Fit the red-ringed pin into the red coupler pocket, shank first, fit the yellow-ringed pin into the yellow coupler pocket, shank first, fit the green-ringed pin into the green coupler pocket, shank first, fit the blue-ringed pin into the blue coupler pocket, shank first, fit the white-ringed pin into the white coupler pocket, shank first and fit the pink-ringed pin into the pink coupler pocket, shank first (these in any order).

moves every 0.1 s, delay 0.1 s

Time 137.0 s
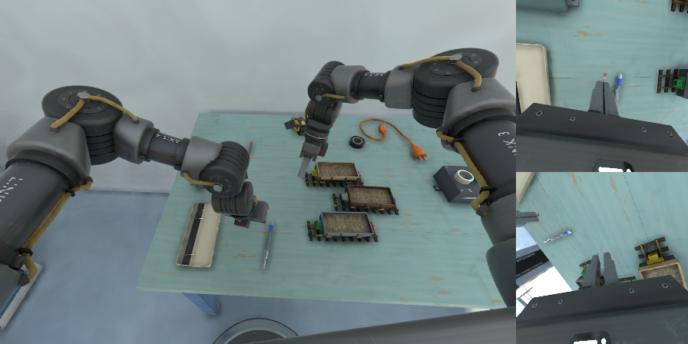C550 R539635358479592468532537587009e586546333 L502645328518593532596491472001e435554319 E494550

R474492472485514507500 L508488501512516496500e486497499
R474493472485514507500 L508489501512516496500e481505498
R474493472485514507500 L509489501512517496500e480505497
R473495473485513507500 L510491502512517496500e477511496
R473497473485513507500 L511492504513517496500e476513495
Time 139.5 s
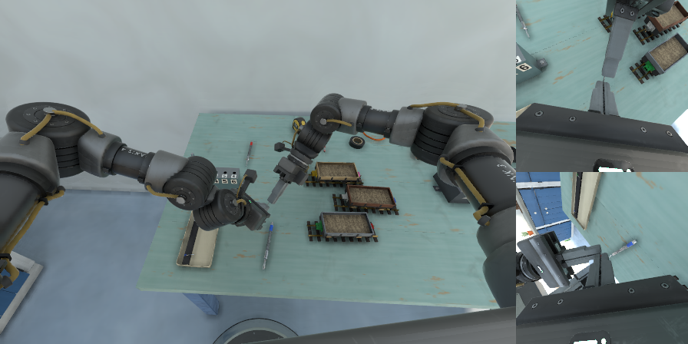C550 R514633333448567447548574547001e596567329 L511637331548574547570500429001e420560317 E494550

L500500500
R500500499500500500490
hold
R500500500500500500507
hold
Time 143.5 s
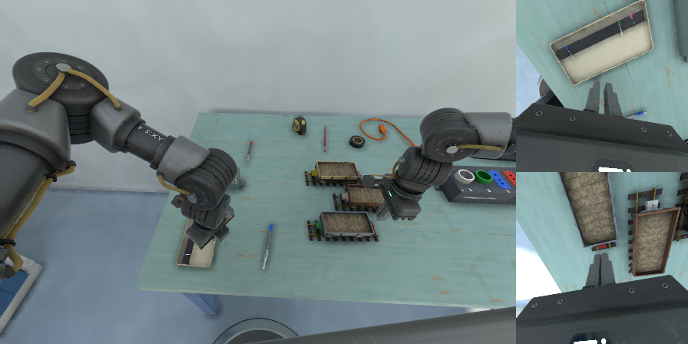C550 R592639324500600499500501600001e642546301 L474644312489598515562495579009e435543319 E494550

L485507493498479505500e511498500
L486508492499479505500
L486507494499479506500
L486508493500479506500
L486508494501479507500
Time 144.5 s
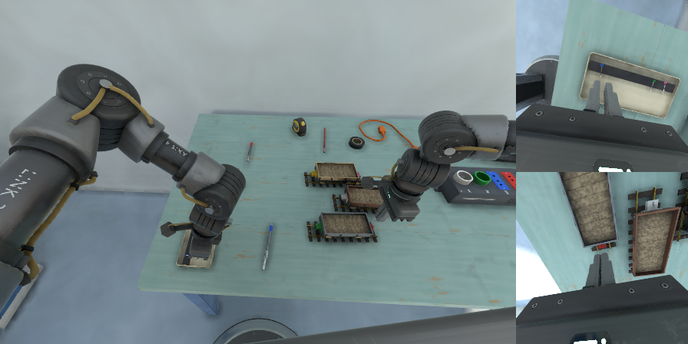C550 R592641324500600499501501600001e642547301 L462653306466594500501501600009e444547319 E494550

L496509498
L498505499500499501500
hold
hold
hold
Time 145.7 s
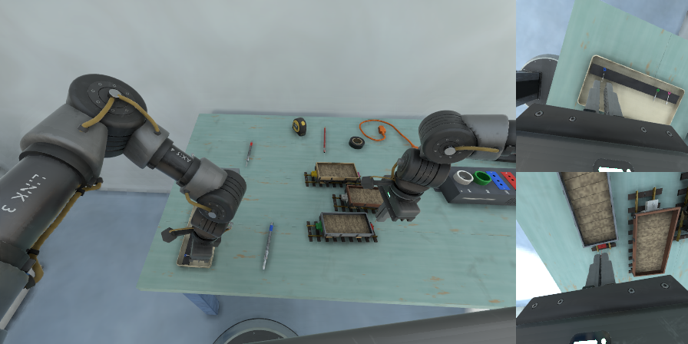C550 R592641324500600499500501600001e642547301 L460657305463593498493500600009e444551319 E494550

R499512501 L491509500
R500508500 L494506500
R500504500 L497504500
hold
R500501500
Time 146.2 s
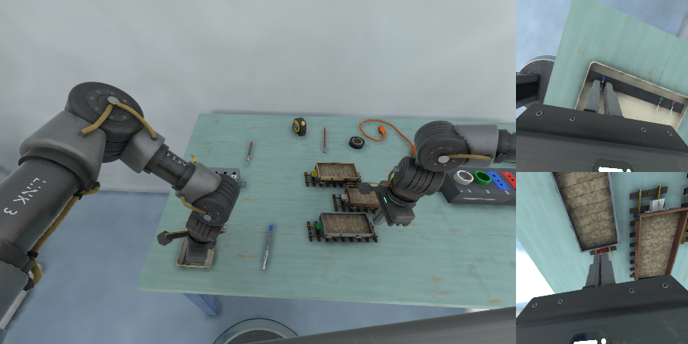C550 R592646324500600501500499600001e642550301 L456661305463593498493500600009e442554319 E494550

hold
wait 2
L500500499499500500497
R500501500
hold
R500502500 L500500500500499500497
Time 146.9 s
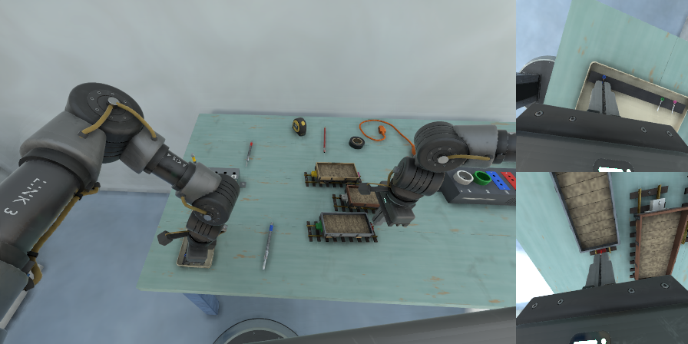C550 R593647324500600501501499600001e642550301 L456661305463593497493501600002e442554319 E494550

R499502499
R499503499
hold
hold
hold
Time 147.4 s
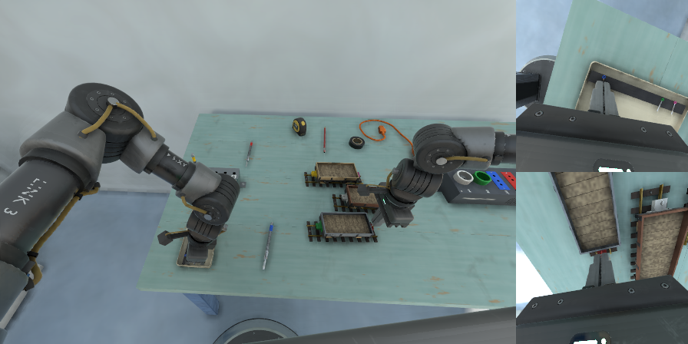C550 R592648324500600501501499600001e641551301 L456661305463593496492501600001e442554319 E494550

R500501500 L500499500
R501503501 L500497500
R501505501 L500493500
R500505500 L500490500
hold
hold
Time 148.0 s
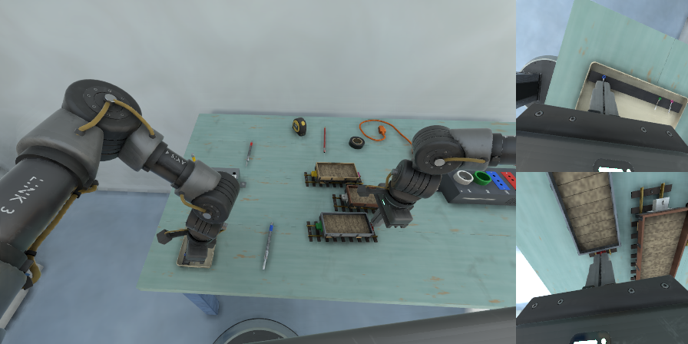C550 R593649324500600501500499600001e641552301 L456659305463593497492500600001e441552319 E494550

hold
R500504500 L499494500
R500507500 L500489500
R500509500 L500487500
R500507500 L500490500
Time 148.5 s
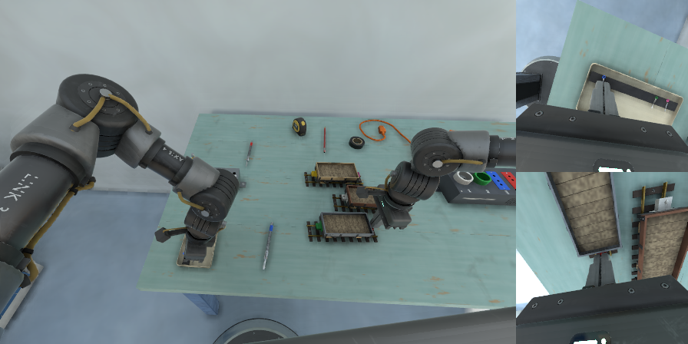C550 R593651324500600501501499600001e641553301 L456656305463593497492500600001e441550319 E494550

L499494500
hold
hold
hold
R500501500500500500510
R500501500500500500508
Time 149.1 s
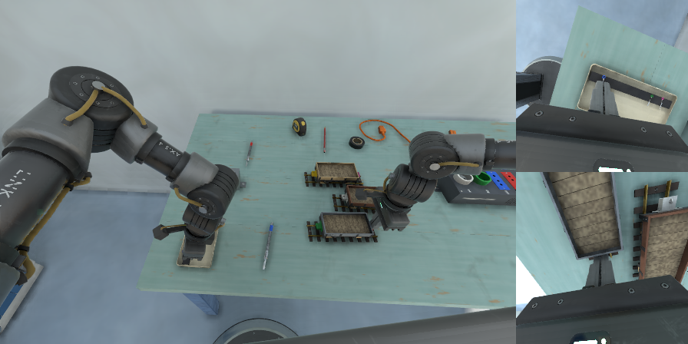C550 R593653324500600501501499600001e641554302 L456654305463593497492501600001e440548320 E494550

hold
hold
R499493500 L501498500500503499500
R499481500 L502496501500506497500
R492471501497503501500 L505493502501511495500
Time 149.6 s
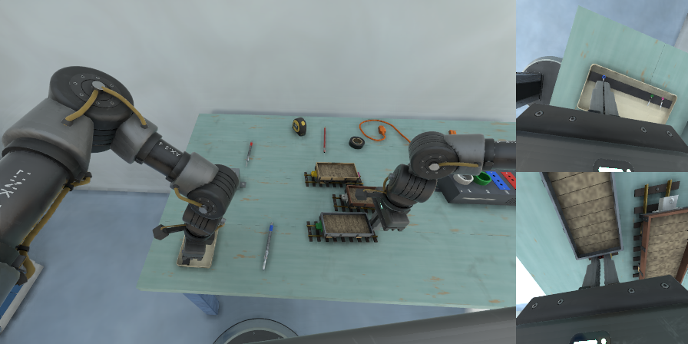C550 R593653324500600501501499600009e641554301 L456653305463593497493501600001e440548319 E494550

R479470503492508503500 L508492504501515493500
R465474505487512505500e478485524 L512492505501519492500e496487499
R456480507485514506500e471490528 L514493507502520492500
R453485508485514506500e470494528 L514495507502521492500
R452488508485514506500e469498527 L515495507503521493500
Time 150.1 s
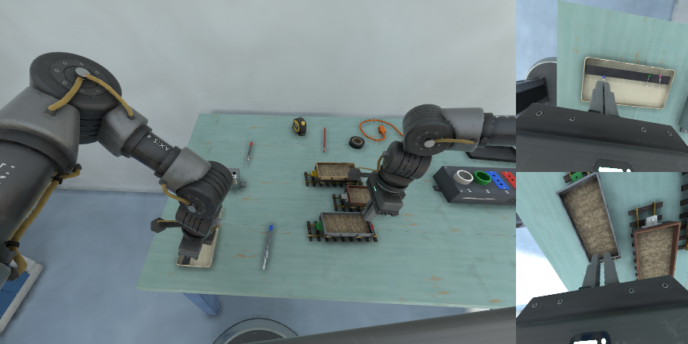C550 R582640326494599488513512598009e635547308 L461650307473596506518498598001e438543319 E494550

R452489508485513507500 L515495507503520493500
R451489508485513507500 L515494507504520494500
R450491508485514507500 L515496507504520494500
R450492508485514506500 L516496507505521494500
R450492508485514507500 L516496507506521495500
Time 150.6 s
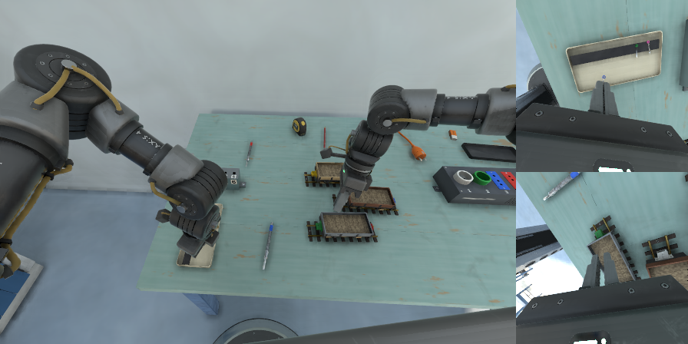C550 R561636329481593469530535589009e620548319 L467648310486598517546491589001e436540319 E494550

R450493508485514507500 L516496506506521495500
R450493508486514507500 L516496507507520496500
R449494507485514507500 L516496507507520496500
R449495507486513507500 L515496507508520496500
R449497506485514506500 L515496507508520497500e491503499
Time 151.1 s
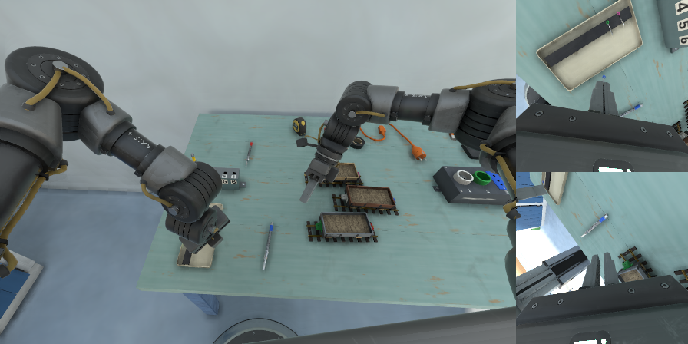C550 R535632333461579453544561566009e607555326 L475646314503595530573478565001e433541319 E494550

R454499504488512505500 L516496507509520497500e494503500
R465503500491508504500 L516496507509519498500e493506500
R478503499496504503500 L516496507510519498500e488510499
R489503498 L516496507511519498500
L515496506511519499500
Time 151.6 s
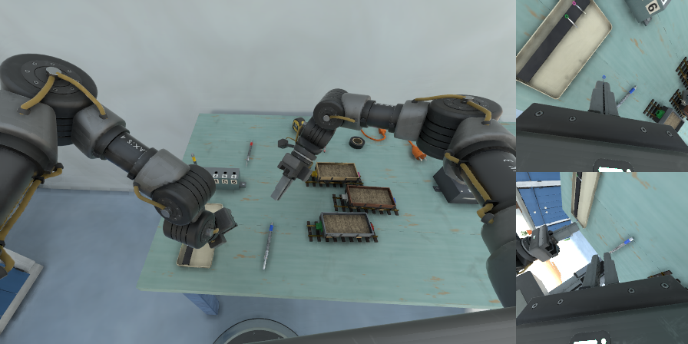C550 R517632334448567447548574547009e596563329 L482644316516591539587468538001e429544319 E494550

L515495506512519499500
L516495507512518499500
L516496507513518499500
L516496507513517500500
L516496506514517500500e474525493
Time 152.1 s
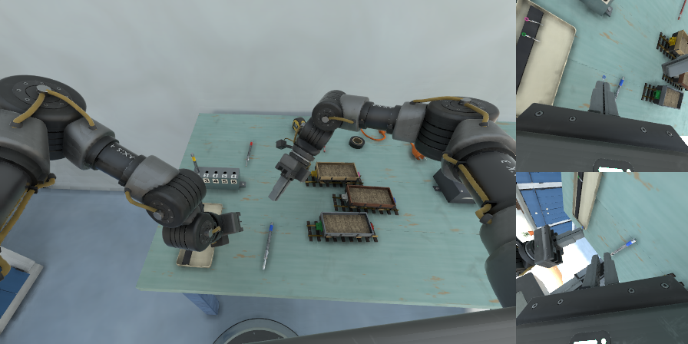C550 R515632334447567447548574547009e596564329 L490642320532581549593463500001e420551317 E494550

L516496506514517500500e471528489
L515496506515517501500e467534486
L515495507515516501500
L515495507516516501500
L516495507516515501500
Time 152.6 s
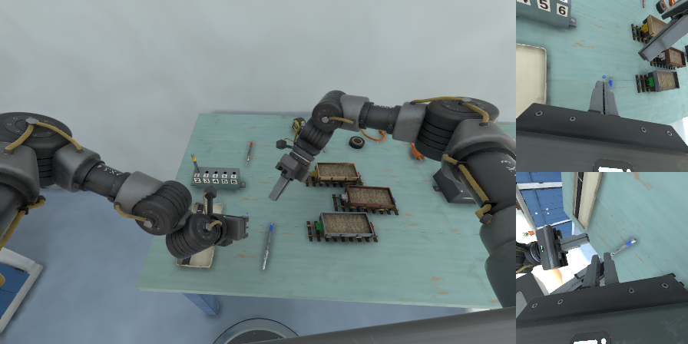C550 R516632334447567447548574547009e596564329 L497640323545570555589469467001e409564313 E494550

L516495507517515501500
L516494508517514501500
L515494508518514501500
L515494508519513501500e500527489
L515495508519512501500e502524491
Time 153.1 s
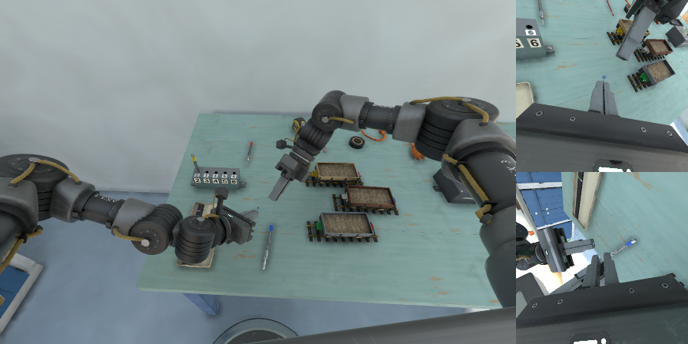C550 R516632334447567447548574547009e596564329 L504638327556557560579484441001e401580305 E494550

L515495508517510501500
L516495509512507501500
L513496508506504501500
hold
hold
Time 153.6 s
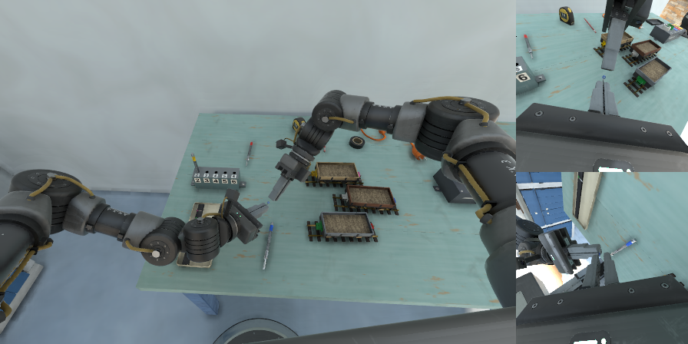C550 R516632334447567447548574547009e596564329 L511636331564544563570500429001e404587304 E494550

hold
hold
hold
R498502497
R497505494
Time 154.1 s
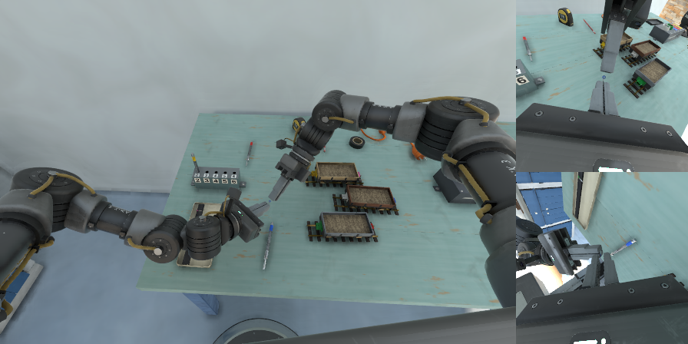C550 R516632334447567447548574547009e596564329 L511636331564544563570501428001e405586304 E494550

R496505494
R498503497
R499501499
hold
R500500499499501500497
hold
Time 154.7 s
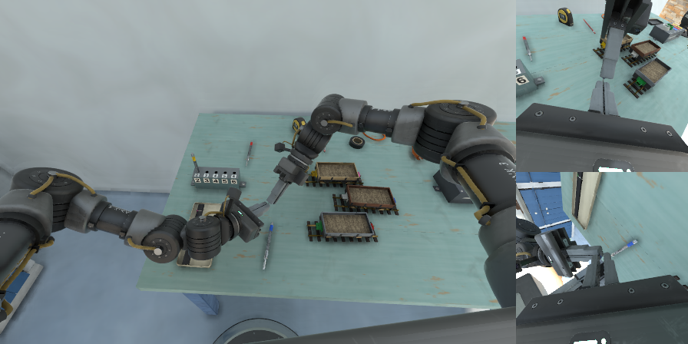C550 R514633333447567447548574547009e596565329 L511636331564544563570501428001e405586304 E494550

hold
R500500500
R500500500500500500497 L500500500500500500510
L500500500500500500509
hold
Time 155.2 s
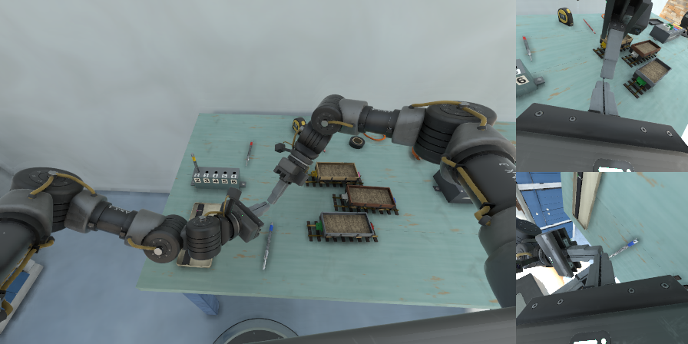C550 R514633332447566447548575546002e596566329 L511636331564544563570501428001e405586304 E494550

R500500500500500500507
hold
hold
hold
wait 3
R511496504502498499500 L496499497498498499500
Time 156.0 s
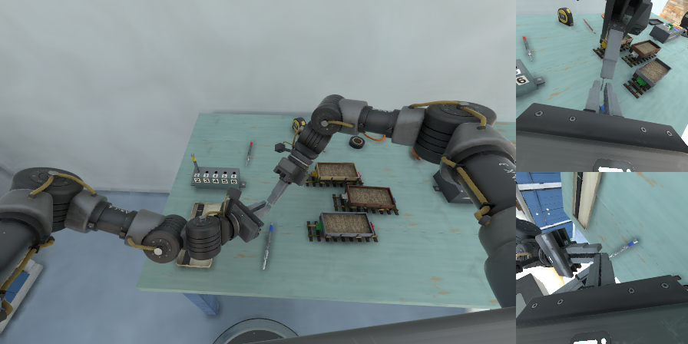C550 R514633332447566447548575546001e596566329 L511636331564544563570501428009e405586304 E494550

R524493507504497498500 L491498495494496499500
R542492511508493496500 L487498495489492499500
R554495510511490495500 L486499496485490499500
R562498510513488494500 L486502497483488499500
R564500509514488493500 L485503499483487499500
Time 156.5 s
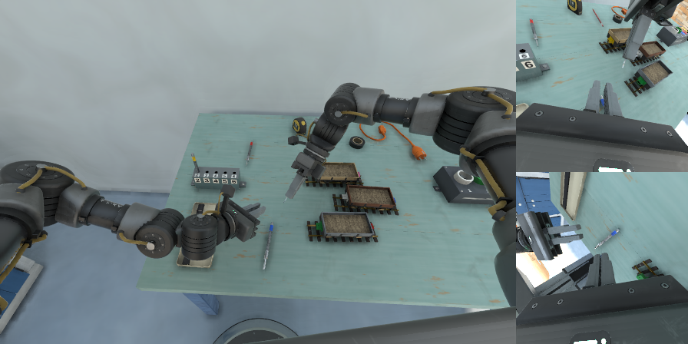C550 R530631336455574450546567558001e602558328 L507636330559552562577489437009e403582305 E494550

R564501509514488493500e526472491 L485504500483486499500
R564502508514487493500 L484504500483486499500e514464515
R563503507514487493500 L484504500484485499500e517465516
R563503507514487492500 L483505501484484499500e522466514
R564504508514488492500 L484506501485484500500
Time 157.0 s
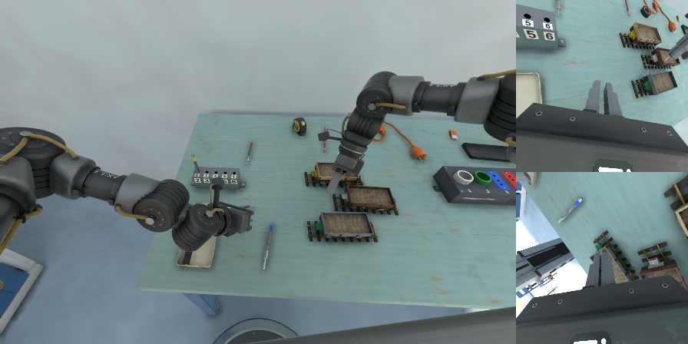C550 R560632340473588462539546580001e614547323 L500637329547567558588473460009e406568311 E494550

R564504508514488493500 L483506502485483500500
R563505507514488493500 L484506501486483501500
R562505507515487493500 L484505502486482501500
R562507507514488493500 L485505501487482501500
R563508508514488493500 L484506502487482501500
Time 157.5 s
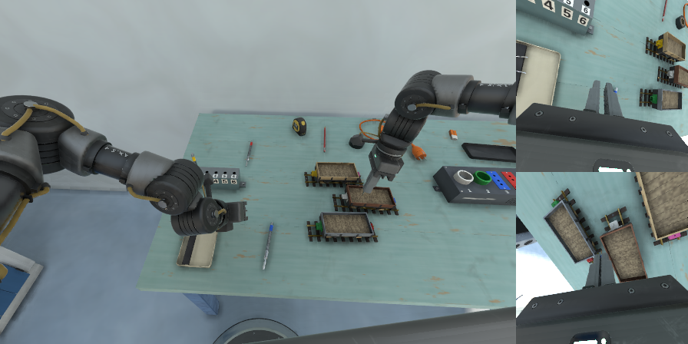C550 R590634344489597480525522594001e628541313 L492640330532579552594467492009e415557316 E494550

R562509508514488493500 L485506501488482501500
R559511507514488493500 L485506502488481501500e514487504
R547513505510491494500 L485506501489481502500
R533513503506495496500 L485506502490480502500
R516509502 L485506501491480502500
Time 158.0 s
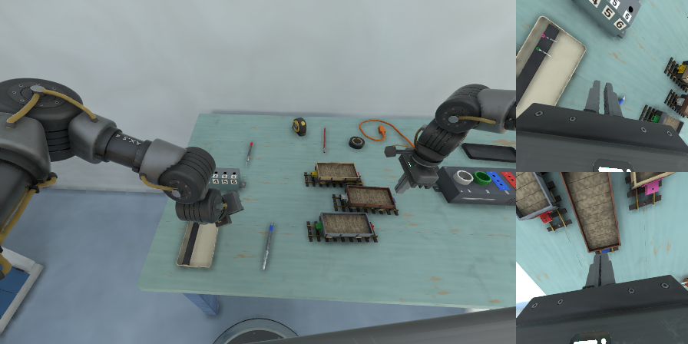C550 R616640347500600499509501600001e641543301 L485643331516588544592470526009e421551318 E494550

L484506502491480502500
L484506502492480503500
L485506502492480503500
L486506502493480504500
L486506501493480504500e512497502
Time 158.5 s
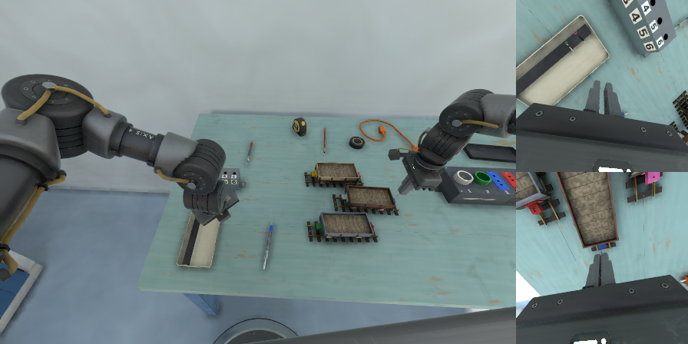C550 R619641347501600500508500600001e643544300 L478646332500594534579479558009e426550318 E494550

L485506501494480505500e518491503
Re500498500 L485506502495479505500e518490502
L485506502496479505500e517496502
L486507501496479505500e513503501
Re500500500 L486507501496480506500e517498501
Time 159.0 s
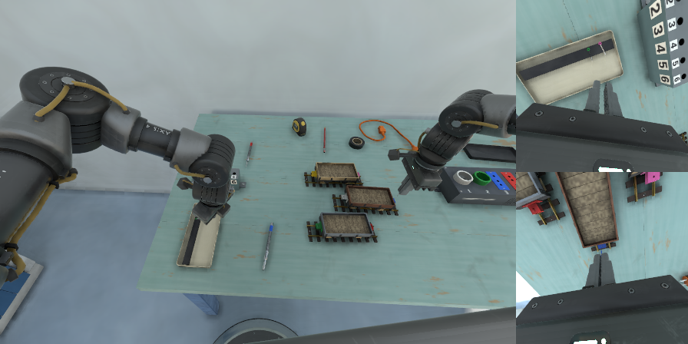C550 R619642347501600500508500600001e642543300 L471649333484596523556490582009e433548319 E494550

L487507502497480506500e519497501
L487507502498480507500e519500501
L488508501498480507500e517507501
L489509500499480508500e522507501
L489509501500481508500e523506499
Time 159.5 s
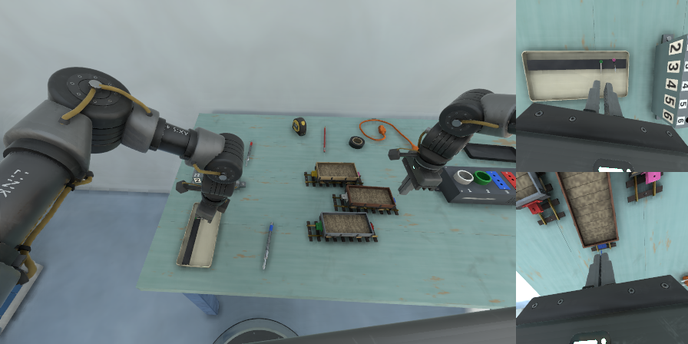C550 R619641347501600500508500600001e642543300 L465652333468594510527499596009e440548320 E494550

L492511501500486506500e517510499
L493512501500491503500e509511500
L495510500
hold
L500500500500500500500
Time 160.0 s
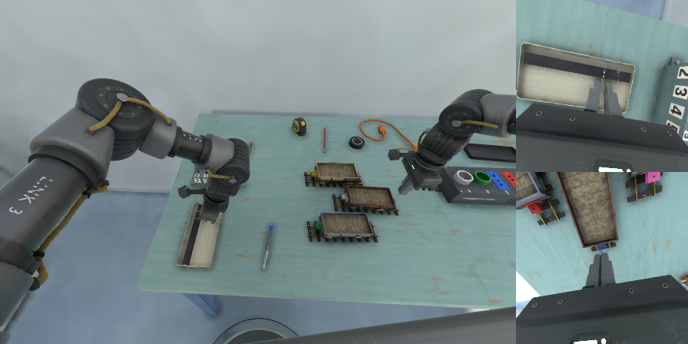C550 R619642347501600500508500600001e642543300 L462657334460592504509500600009e447552319 E494550

hold
hold
hold
hold
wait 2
R500505500 L496504500
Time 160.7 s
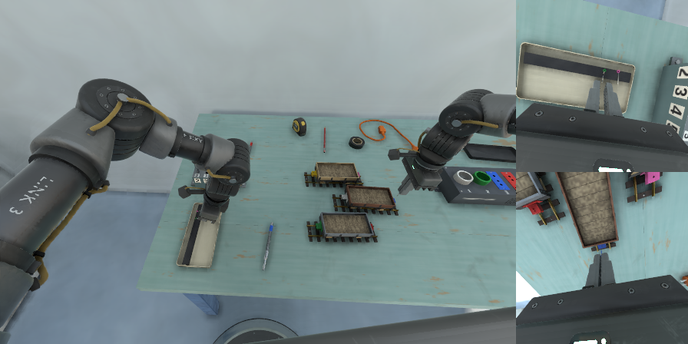C550 R619641347501600500508500600001e642543300 L462657334460592504509500600009e447552319 E494550

R500511500 L492509501500499500500
R500514500500500501500 L490511502
R499512501 L491509502
R499507501 L494505501
R500504500 L497503500
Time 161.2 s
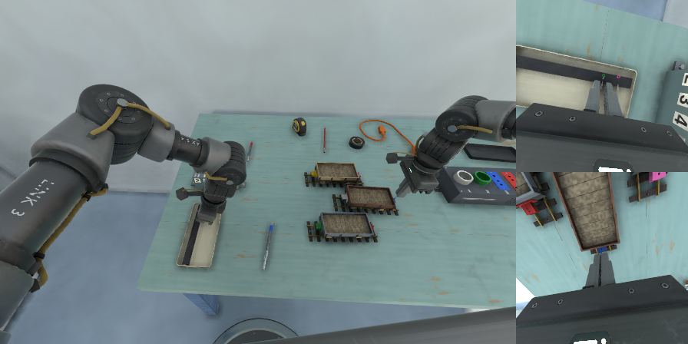C550 R619645347501600500508500600001e642546300 L459660334460592503508500600009e445555319 E494550

hold
hold
hold
R499501500 L500500499500500500497
R499502500
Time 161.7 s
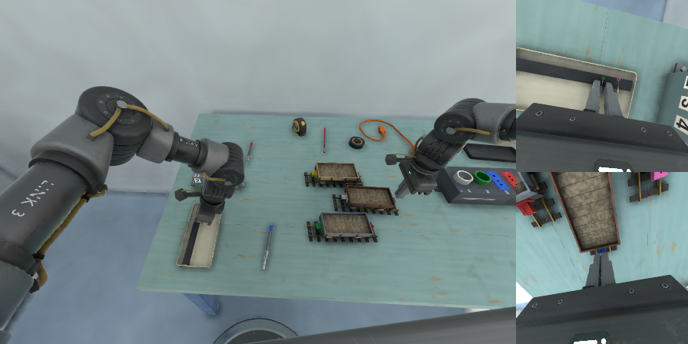C550 R619647348500600500508500600001e642546301 L458661334460592503508500600009e445555319 E494550

R500503500
R500502500 L500500500500500500497
R500502500
R500502500
hold
